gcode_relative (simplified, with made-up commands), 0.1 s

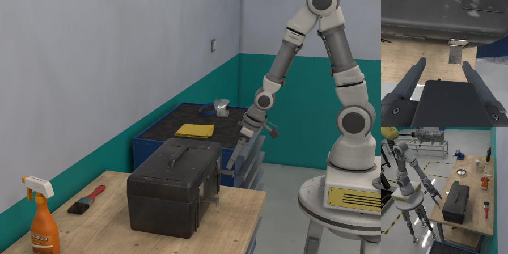R 396 -16 157, 40 0 -92, 2 -100 0, 77. Camera 77 1450 742, 29 -91 -30, -95 -30 0

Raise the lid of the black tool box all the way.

G91 G1 X3.4 Y16.2 Z4.2 A0.0 B0.0 C0.0 S80.0
